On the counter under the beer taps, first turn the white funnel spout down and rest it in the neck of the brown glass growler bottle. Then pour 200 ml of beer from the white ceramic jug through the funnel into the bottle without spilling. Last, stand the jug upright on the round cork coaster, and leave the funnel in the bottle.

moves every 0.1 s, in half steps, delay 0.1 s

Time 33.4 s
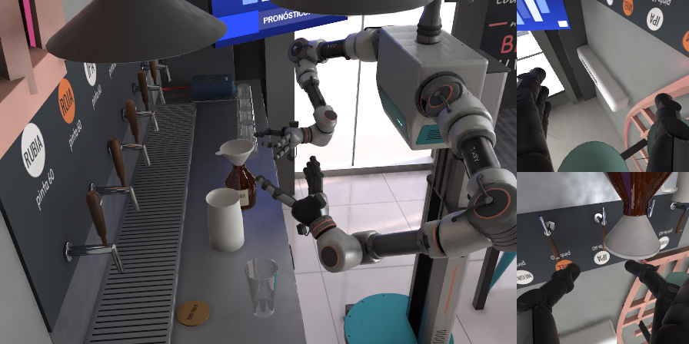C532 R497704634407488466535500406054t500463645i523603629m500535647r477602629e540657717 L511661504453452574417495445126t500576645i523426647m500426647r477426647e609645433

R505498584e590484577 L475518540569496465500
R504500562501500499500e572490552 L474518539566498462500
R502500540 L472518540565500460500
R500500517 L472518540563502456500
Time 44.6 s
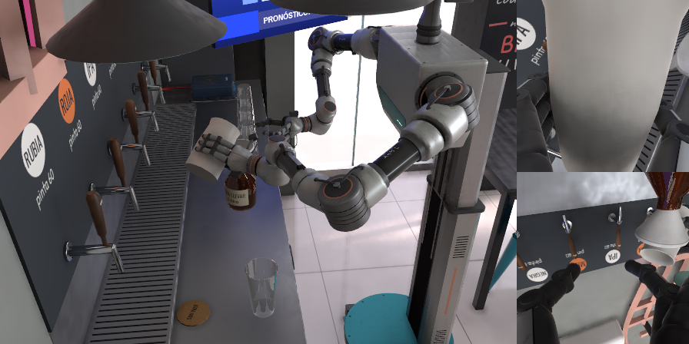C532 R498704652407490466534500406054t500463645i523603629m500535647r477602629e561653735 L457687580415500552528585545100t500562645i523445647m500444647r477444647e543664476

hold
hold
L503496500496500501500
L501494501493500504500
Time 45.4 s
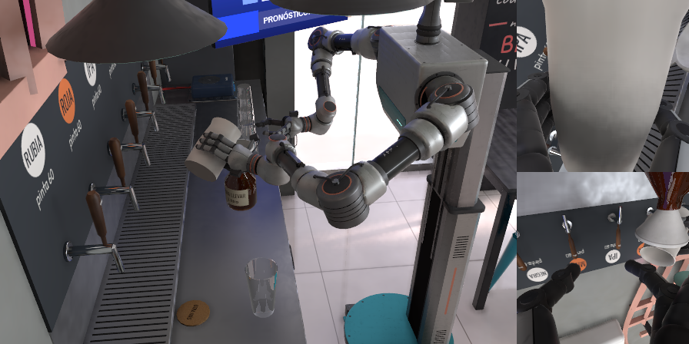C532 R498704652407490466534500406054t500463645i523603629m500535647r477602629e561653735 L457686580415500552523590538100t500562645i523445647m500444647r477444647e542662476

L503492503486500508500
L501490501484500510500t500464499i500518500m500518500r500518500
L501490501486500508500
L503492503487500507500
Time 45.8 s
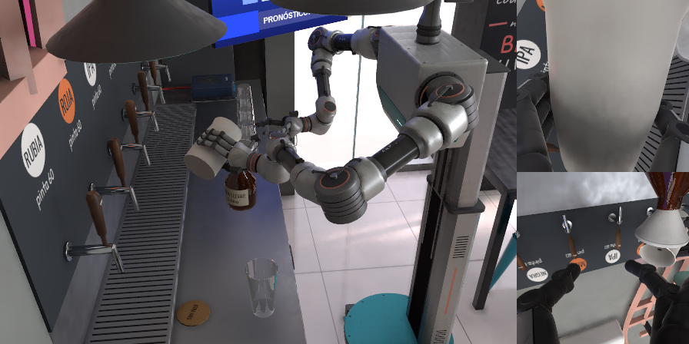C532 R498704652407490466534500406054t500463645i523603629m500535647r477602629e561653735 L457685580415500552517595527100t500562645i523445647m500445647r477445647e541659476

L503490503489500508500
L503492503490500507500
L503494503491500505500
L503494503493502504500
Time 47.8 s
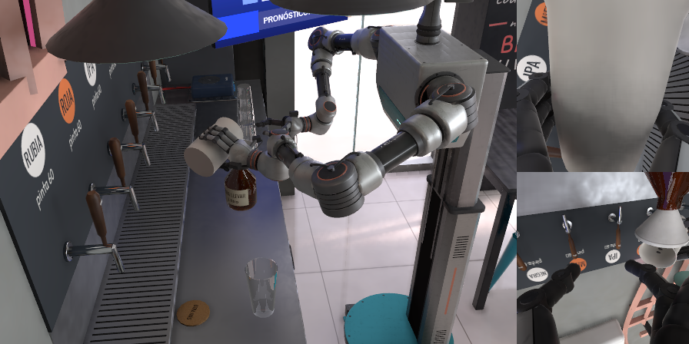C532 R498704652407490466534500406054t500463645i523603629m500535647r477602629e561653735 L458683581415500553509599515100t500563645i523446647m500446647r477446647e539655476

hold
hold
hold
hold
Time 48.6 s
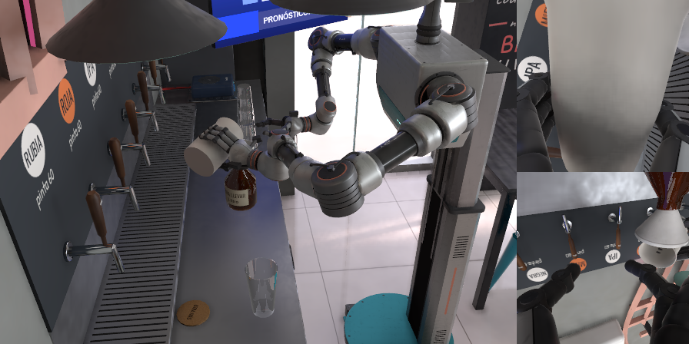C532 R498704652407490466534500406054t500463645i523603629m500535647r477602629e561653735 L458683581415500553508599513100t500563645i523446647m500446647r477446647e539655477

L503496500496500501500
hold
L501496501499500501500
L501494501497500503500
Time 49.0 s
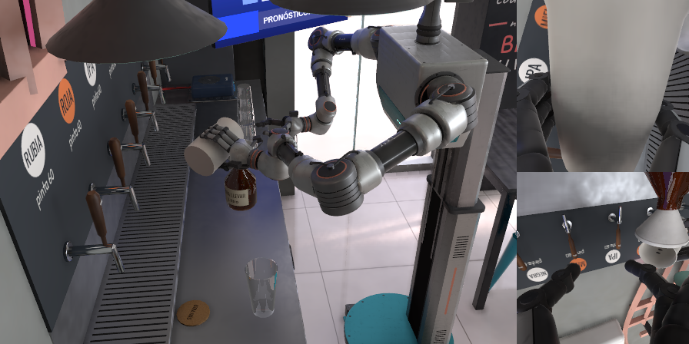C532 R498704652407490466534500406054t500463645i523603629m500535647r477602629e561653735 L458683581415500553508599511100t500563645i523446647m500446647r477446647e539654477

hold
L501496501499500501500
L501496501497500503500
hold
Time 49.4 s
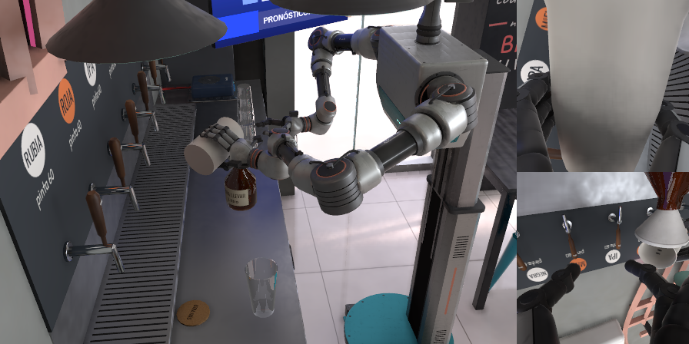C532 R498704652407490466534500406054t500463645i523603629m500535647r477602629e561653735 L458682582415500553506599510100t500563645i523446647m500446647r477446647e538653477

L503496500497500500500
L503496500496500501500
hold
L501498501499500501500
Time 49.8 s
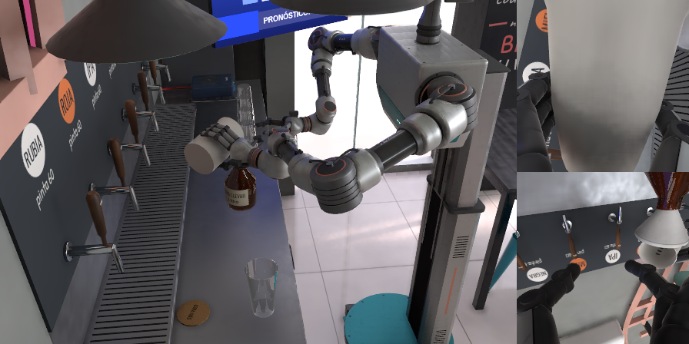C532 R498704652407490466534500406054t500463645i523603629m500535647r477602629e561653735 L458682582415500553505600507100t500563645i523446647m500446647r477446647e538653477

L501498501499500501500
L501496501497500500500
L501496501496500501500
L503496503
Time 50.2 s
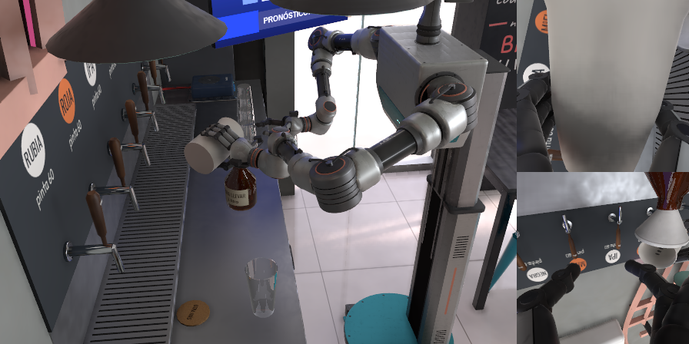C532 R498704652407490466534500406054t500463645i523603629m500535647r477602629e561653735 L458682582415500553504600506100t500563645i523446647m500446647r477446647e538652477

L501494501499500501500
L501494501499500501500
L503494500497500503500
hold
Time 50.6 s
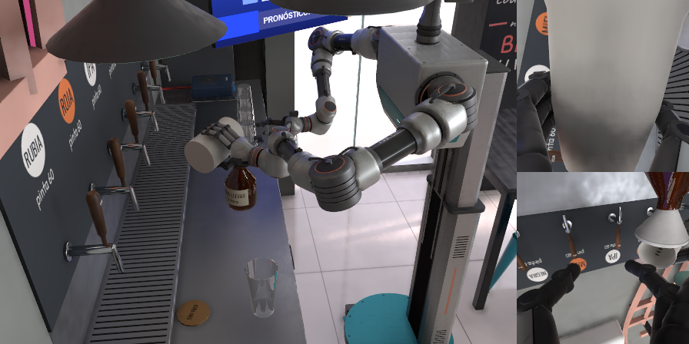C532 R498704652407490466534500406054t500463645i523603629m500535647r477602629e561653735 L458681582415500553503600504100t500563645i523446647m500446647r477446647e537652477

L501494501499500501500
L501494501497500500500
L501496501496500501500
L501496501
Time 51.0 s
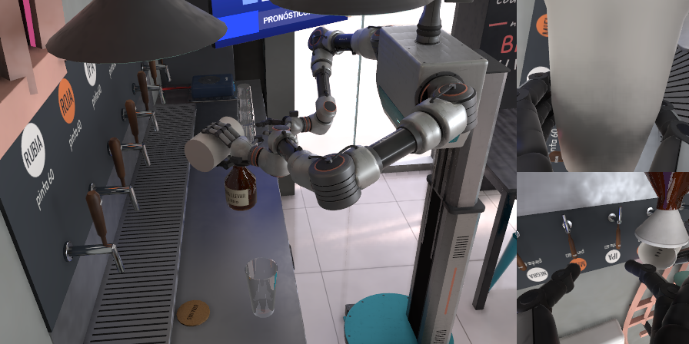C532 R498704652407490466534500406054t500463645i523603629m500535647r477602629e561653735 L459681582415501553502600502100t500563645i523446647m500446647r477446647e537651477

L501496501499500501500
L501494501499500501500
L503496500499500501500
L503500500500500500500
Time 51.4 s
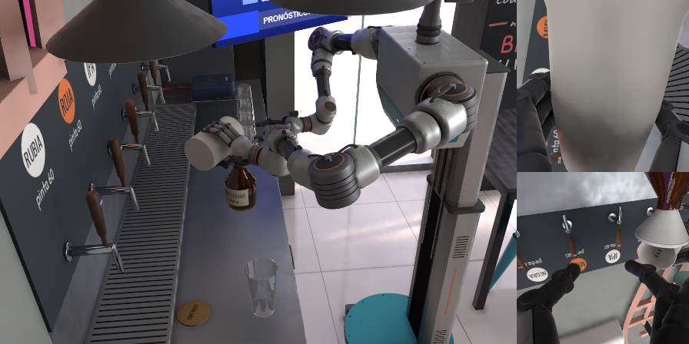C532 R498704652407490466534500406054t500463645i523603629m500535647r477602629e561653735 L459680583415500553500600500100t500563645i523446647m500446647r477446647e537650478

L500502497506500497500
L499506496511500495500
L497510494516500490500
L496510493520500486500
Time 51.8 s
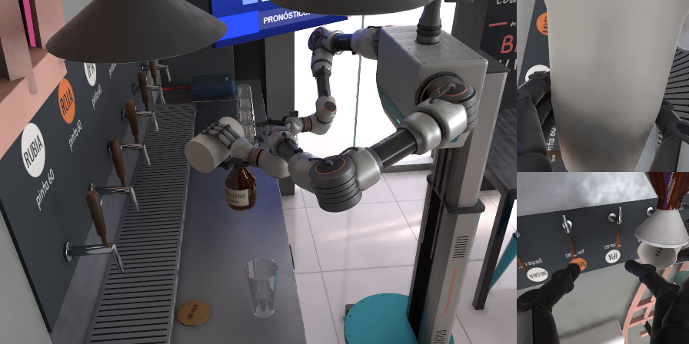C532 R498704652407490466534500406054t500463645i523603629m500535647r477602629e561653735 L459682582415500553504600506100t500563645i523446647m500446647r477446647e538652477

L497510491524500485500
L497508491527498485500
L497510494529500484500
L500510497527500485500
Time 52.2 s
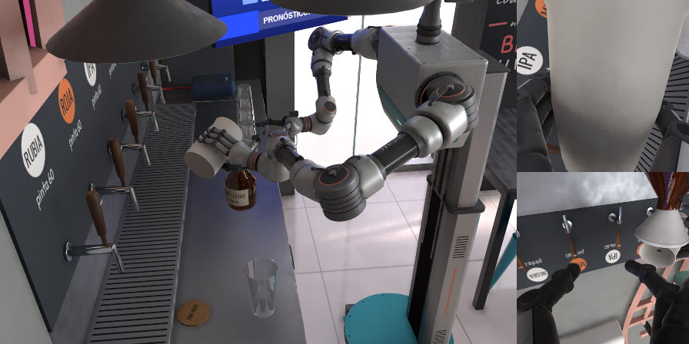C532 R498704652407490466534500406054t500463645i523603629m500535647r477602629e561653735 L457684580415500552516595525100t500563645i523446647m500446647r477446647e540657476

L501508499526500486500
L500506500523500486500
L500504500521500488500
L501502501519500490500
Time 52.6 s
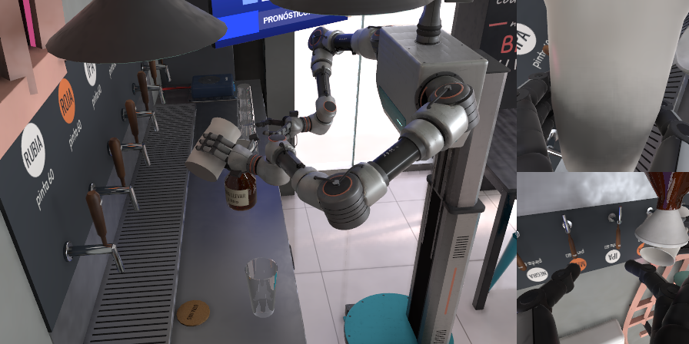C532 R498704652407490466534500406054t500463645i523603629m500535647r477602629e562653735 L457686580415500552527586543100t500563645i523446647m500446647r477446647e542663476

L504502502513500493500
hold
hold
hold
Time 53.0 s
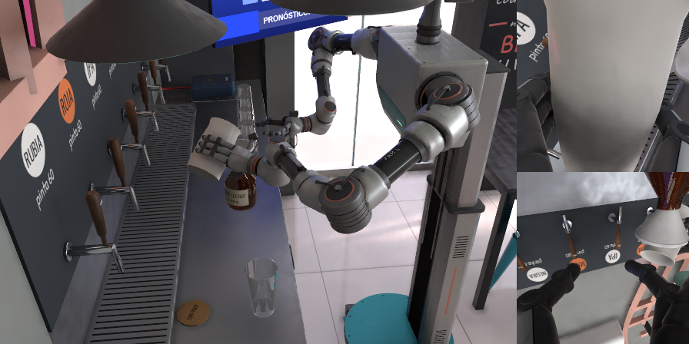C532 R498704652407490466534500406054t500463645i523603629m500535647r477602629e561653735 L457687580415500552531581550100t500563645i523446647m500446647r477446647e543666476

hold
L500498500
hold
hold
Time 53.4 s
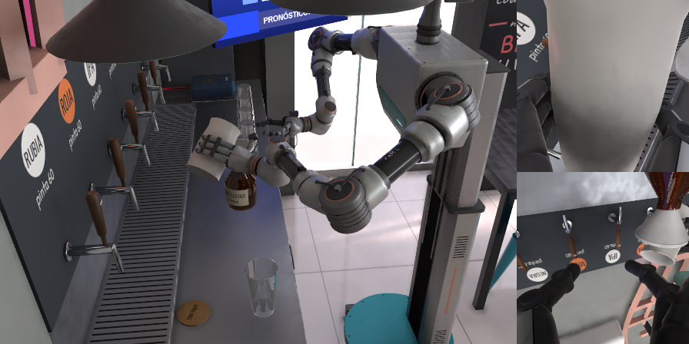C532 R498704652407490466534500406054t500463645i523603629m500535647r477602629e561653735 L457687580415500552530581550100t500563645i523446647m500446647r477446647e543666476

hold
hold
hold
hold
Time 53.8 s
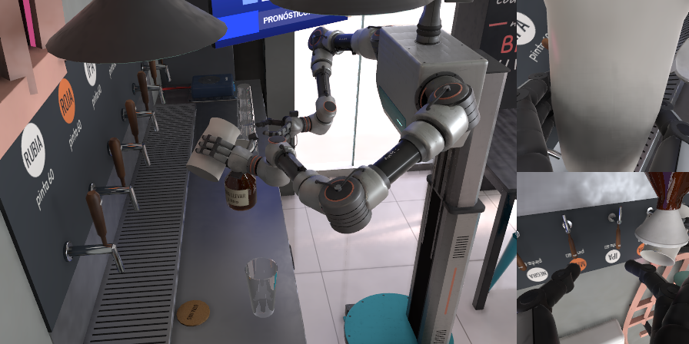C532 R498704652407490466534500406054t500463645i523603629m500535647r477602629e561653735 L457687580415500552530581550100t500563645i523446647m500446647r477446647e543666476

hold
hold
hold
hold
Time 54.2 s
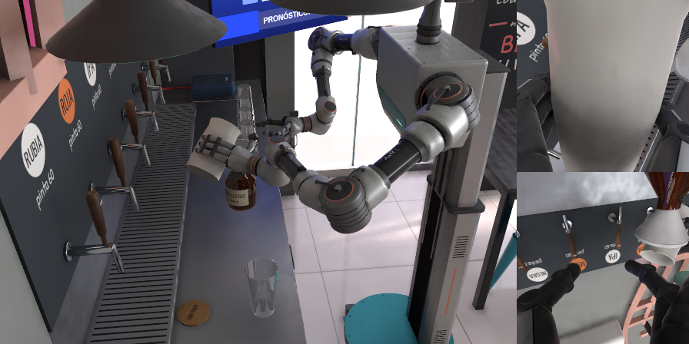C532 R498704652407490466534500406054t500463645i523603629m500535647r477602629e561653735 L457687580415500552530581550100t500563645i523446647m500446647r477446647e543666476

hold
hold
hold
hold
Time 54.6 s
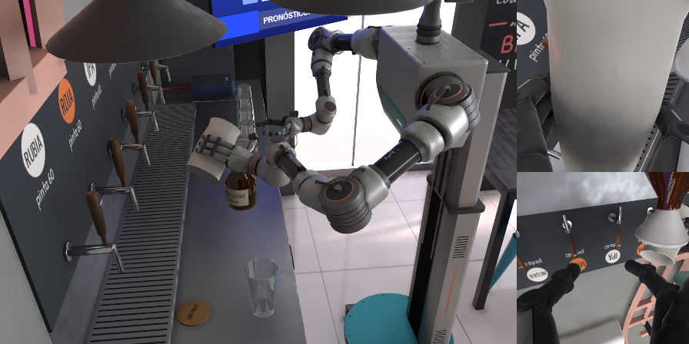C532 R498704652407490466534500406054t500463645i523603629m500535647r477602629e561653735 L457687580415500552530581550100t500563645i523446647m500446647r477446647e543666476

hold
hold
hold
hold
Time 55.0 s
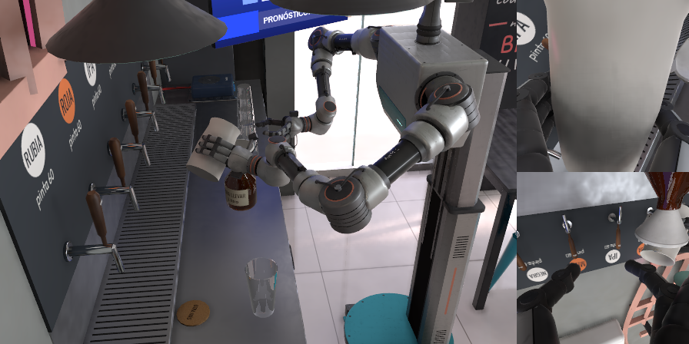C532 R498704652407490466534500406054t500463645i523603629m500535647r477602629e561653735 L457687580415500552530581550100t500563645i523446647m500446647r477446647e543666476

hold
hold
hold
L501498499504500496500
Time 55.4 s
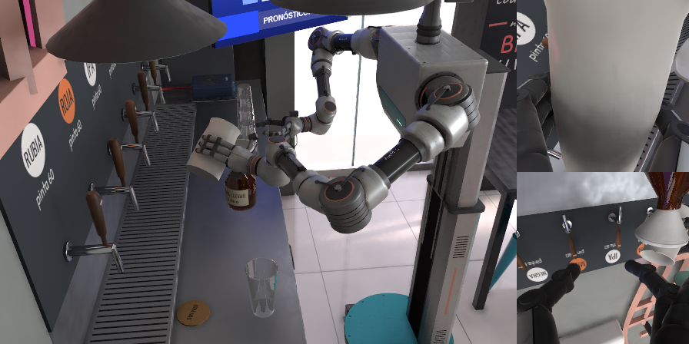C532 R498704652407490466534500406054t500463645i523603629m500535647r477602629e561653735 L457687580415500552530581550100t500563645i523446647m500446647r477446647e543666476

L499498496510500493500
L496498493516500490500
L495500489523500486500
L493500484530500482500
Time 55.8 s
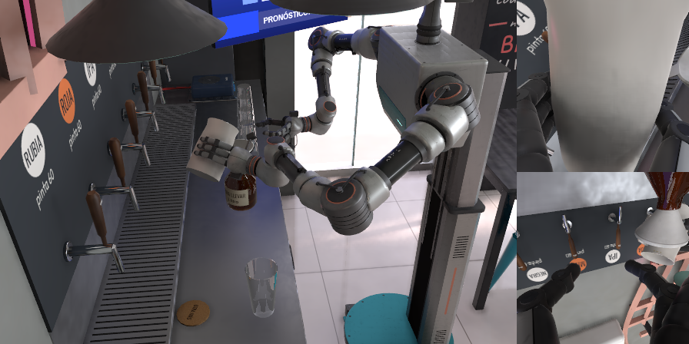C532 R498704652407490466534500406054t500463645i523603629m500535647r477602629e561653735 L457687579415500553536574557100t500563645i523446647m500445647r477446647e544666475

L492500480534498481500
L492504474533492485500
L494508470530486488500
L497510462527478494500
